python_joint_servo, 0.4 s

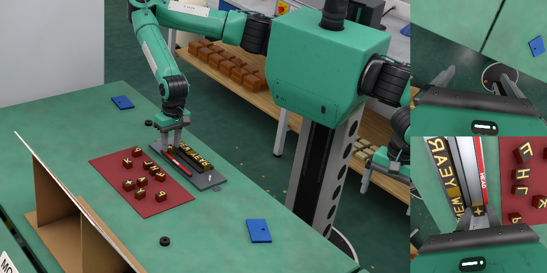R joints 103 61 -121 126 -97 70 -12, 446 -286 43, 0 1 -100, 97 -24 0, 36. L joints 113 78 -100 116 -80 99 -141, 468 424 233, 0 0 -100, 0 -100 0, 110. Torso joints 586. Base. Camera 1671 721 1055, -70 -50 -52, -62 78 9
right.servo_j([1.790, 1.069, -2.118, 2.201, -1.696, 1.215, -0.203])
right.gripper.move(0.036)
left.servo_j([1.972, 1.357, -1.752, 2.028, -1.401, 1.721, -2.464])
left.gripper.move(0.110)
torso.move(0.586)
base.move(0.000, 0.000, 0.000)

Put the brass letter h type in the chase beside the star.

right.servo_j([1.796, 0.954, -2.083, 2.054, -1.605, 1.212, -0.244])
left.servo_j([1.967, 1.358, -1.756, 2.029, -1.405, 1.715, -2.465])
torso.move(0.590)
